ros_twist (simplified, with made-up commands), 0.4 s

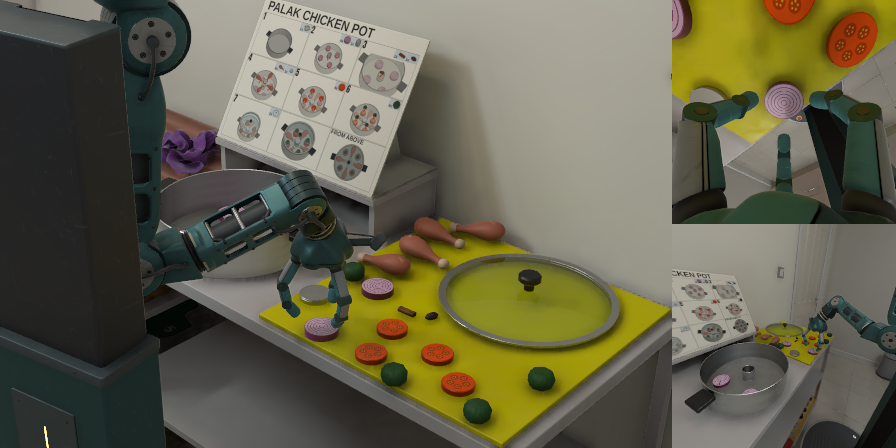R 312 -127 59, 0 0 -100, -99 -11 0, 68, tips 0 -42 152, 37 21 152, -37 21 153. Base. Camera -947 -932 978, 76 47 -46, 53 -85 1

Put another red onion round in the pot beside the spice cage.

twist: {linear: {x: 0.001, y: -0.002, z: -0.071}, angular: {x: 0.00, y: 0.00, z: 0.00}}
gripper: {position: 0.068}
thumb: {thumb_x: 0.000, thumb_y: 0.000, thumb_z: 0.000}
index: {index_x: 0.000, index_y: 0.000, index_z: 0.000}
middle: {middle_x: 0.000, middle_y: 0.000, middle_z: 0.000}
cmd_vel: {linear: {x: 0.000, y: 0.000}, angular: {z: 0.000}}
